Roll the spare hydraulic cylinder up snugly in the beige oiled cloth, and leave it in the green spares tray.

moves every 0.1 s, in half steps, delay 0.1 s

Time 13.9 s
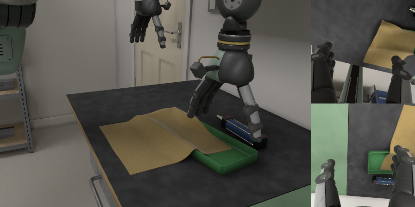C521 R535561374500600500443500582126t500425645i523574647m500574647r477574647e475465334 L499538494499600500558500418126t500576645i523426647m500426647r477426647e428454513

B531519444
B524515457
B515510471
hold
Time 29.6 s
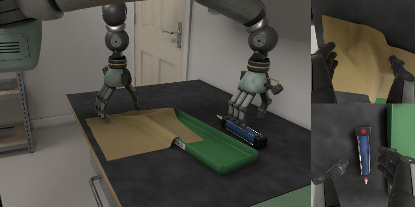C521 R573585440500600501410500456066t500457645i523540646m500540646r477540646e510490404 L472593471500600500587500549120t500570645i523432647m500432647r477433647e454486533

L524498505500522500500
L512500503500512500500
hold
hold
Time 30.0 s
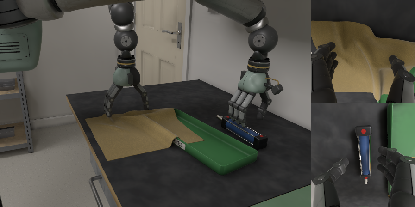C521 R573585440500600501410500456066t500457645i523540646m500540646r477540646e510490404 L477593472500600500593500537120t500570645i523432647m500432647r477433647e454485532

L496498502
hold
L498504502500504500500
L498522504500512500500
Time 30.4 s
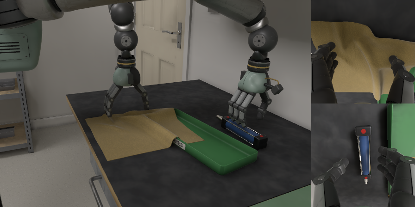C521 R573585440500600501410500456066t500457645i523540646m500540646r477540646e510490404 L477593472500600500593500536120t500570645i523432647m500432647r477433647e454485533

L498536506500516500500
L498540506500518498500
L498534504500516498500
L498526504
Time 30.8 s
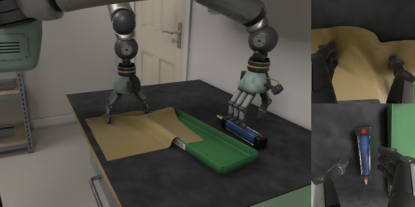C521 R573585440500600501410500456066t500457645i523540646m500540646r477540646e510490404 L477601473500600500597500524121t500570645i523431647m500431647r477432647e455489532

L496520504500502500500m500501500
L496514504
L496512504m500502500
L496510504500502498500i500501500
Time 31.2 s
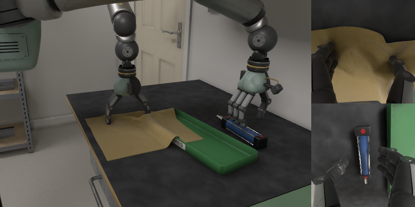C521 R573585440500600501410501456066t500457645i523540646m500540646r477540646e510491405 L477601473500600500597501523121t500570645i523431646m500431646r477432646e455490532

Li500502500
Lm500502501
Li500502501
L496510506m500503501
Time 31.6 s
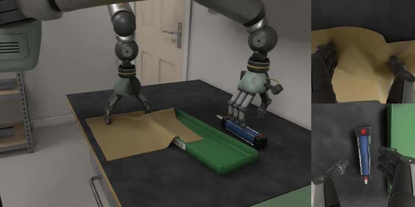C521 R573585440500600501410501456066t500457645i523540646m500540646r477540646e510491404 L477601473500600499597500523121t500570645i523431646m500431646r477432646e455490532

L494512510m500503501
L489512517502498500500t500502500i500500501m500500501r500497500
L484512531502496500500t500506500i500496501m500496501r500493500
L480512541502496498500t500507500i500495501m500495501r500492500
L478512545502496498500i500495501m500495501r500494500
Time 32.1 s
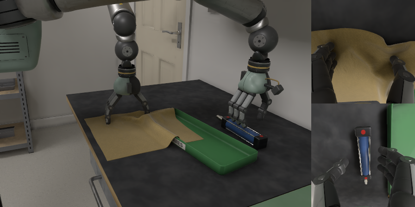C521 R573585440500600501410500456066t500457645i523540646m500540646r477540646e510491404 L476601475499600499597501526126t500574645i523429647m500428647r477427646e454490536

L476514543502496498500t500502500
L476514543502496498500i500499500m500499500
L476514545504496498500r500503501
L476514545504496498500t500499500i500501500r500503500
